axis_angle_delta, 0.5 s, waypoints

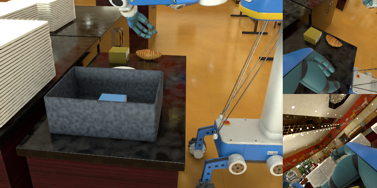R 522 -228 295, 9 99 5, 96 -10 26, 96, tips 15 -12 123, 21 106 124, 4 106 125. L 551 187 215, -78 -9 -61, -47 73 50, 25, tips 15 -27 124, 21 -67 125, 4 -67 125. Camera 527 1352 518, 5 -89 -45, -100 -6 0

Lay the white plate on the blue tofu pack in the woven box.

right position: 0.0 -0.1 0.0; rotation: 0.61 -0.66 0.44 0.1
left position: 1.8 -2.9 -1.5; rotation: 0.20 -0.23 -0.95 39.8; gripper: 2.5; thumb: 0.0 0.0 0.0; index: 0.0 0.0 0.0; middle: 0.0 0.0 0.0
